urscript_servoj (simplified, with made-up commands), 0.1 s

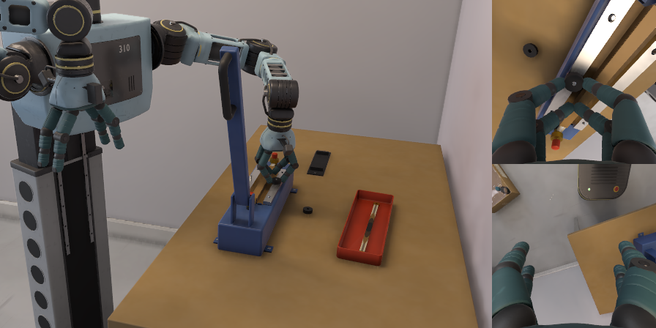R joints -3 120 24 132 -55 84 137, 329 -262 305, 0 0 -100, 0 100 0, 112, tips 19 -66 131, 19 66 131, -19 66 131, -19 -66 131. L joints 67 63 -77 115 -102 94 -81, 402 266 98, -9 8 -99, -67 -74 0, 19, tips 18 17 131, 19 -18 131, -19 -7 127, -19 7 127. Torso joints 706. Base. Camera 1034 -814 640, -51 77 -38, 82 57 3
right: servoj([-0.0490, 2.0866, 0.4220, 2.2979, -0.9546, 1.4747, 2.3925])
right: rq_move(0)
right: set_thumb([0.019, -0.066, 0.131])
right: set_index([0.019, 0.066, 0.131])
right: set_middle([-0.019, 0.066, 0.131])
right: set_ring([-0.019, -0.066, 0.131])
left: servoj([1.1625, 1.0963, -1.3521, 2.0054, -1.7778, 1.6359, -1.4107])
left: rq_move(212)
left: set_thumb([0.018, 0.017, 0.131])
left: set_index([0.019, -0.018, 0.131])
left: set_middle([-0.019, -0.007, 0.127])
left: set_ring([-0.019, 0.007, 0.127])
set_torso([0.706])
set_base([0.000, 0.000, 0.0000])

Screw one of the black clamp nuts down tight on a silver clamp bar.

right: servoj([-0.0503, 2.0871, 0.4220, 2.2972, -0.9547, 1.4740, 2.3920])
left: servoj([1.1853, 1.0994, -1.3798, 2.0220, -1.8423, 1.6214, -1.9951])
left: rq_move(245)
left: set_thumb([0.018, 0.008, 0.127])
left: set_index([0.019, -0.006, 0.127])
left: set_middle([-0.019, -0.006, 0.127])
left: set_ring([-0.019, 0.006, 0.127])
set_base([0.000, 0.000, -0.0002])
